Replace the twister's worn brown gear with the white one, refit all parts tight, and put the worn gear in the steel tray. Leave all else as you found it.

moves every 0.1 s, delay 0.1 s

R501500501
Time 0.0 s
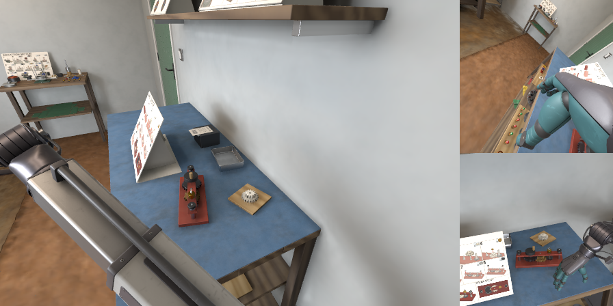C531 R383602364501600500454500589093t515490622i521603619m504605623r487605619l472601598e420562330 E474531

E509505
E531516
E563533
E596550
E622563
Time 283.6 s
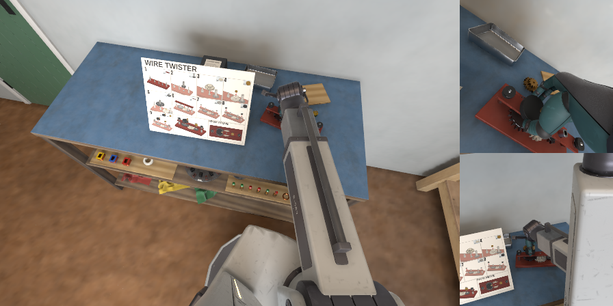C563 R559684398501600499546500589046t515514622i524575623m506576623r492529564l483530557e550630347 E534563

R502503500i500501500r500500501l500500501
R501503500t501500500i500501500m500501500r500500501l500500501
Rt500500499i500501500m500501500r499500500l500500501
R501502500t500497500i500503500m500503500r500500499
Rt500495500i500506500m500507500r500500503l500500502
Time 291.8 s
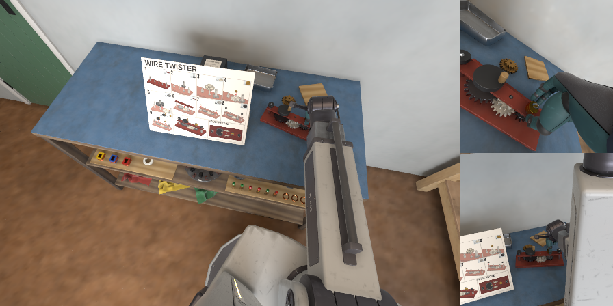C563 R581685385500600499547501588028t514524622i524568623m506568623r492529566l483531558e569630335 E534563

R501491501t501506500i500494500m501495500
R501492501t501506500
Rt501505500i500494499m500495500
Rt500505500i500495499m500495500
Rt500504500i500496499m500495500
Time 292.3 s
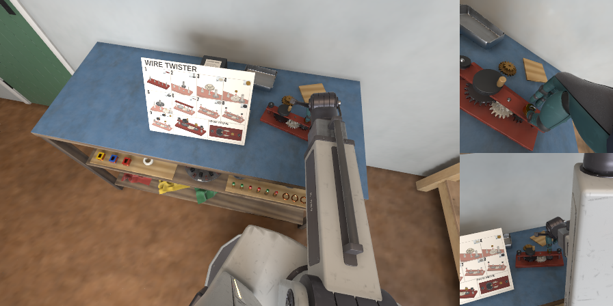C563 R581681385500600499547501588014t515532622i524561623m507562623r491532578l482532570e568627335 E534563

Rt500504500m500495500
Rt500504500m500495500
Rt500504500i500501500m500495500
Rt500505500m500495500
Rt500505500
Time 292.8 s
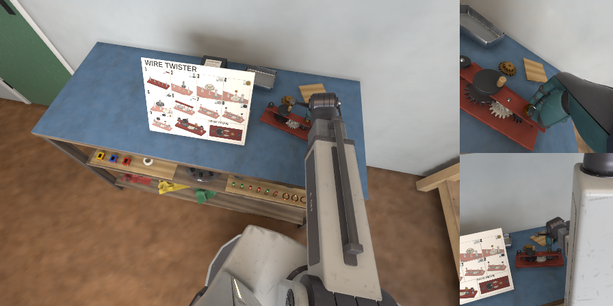C563 R581681386500600499547501588004t515538622i524559622m507554623r491532578l482532570e568627335 E534563

R502499500t500501499i500505501m500499499
Rt500508496i499501500m499495497r500499498l501500499
R501502500t501515493i499496499m499491495r500499496l501499496
R501504500t502519491i499492498m499489494
R502504500t501516492r500499496l502499496
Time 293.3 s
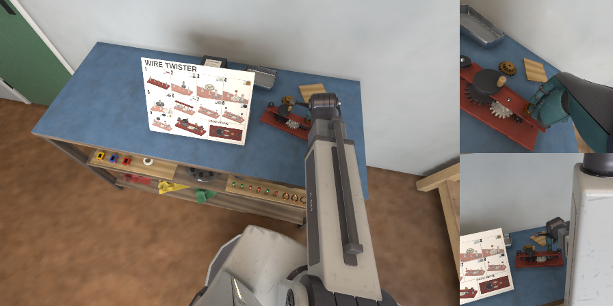C563 R581682386500600499547501588000t517543620i523559622m507551622r491531576l482532568e568627335 E534563

R502505500t500515493m498492496r500499496l502500496
R501507500r500499496l501500496
R501508500i499496499r500499496l501499496
R502510500t500514493r500499496l500499496
R503511501r500499496l500500496
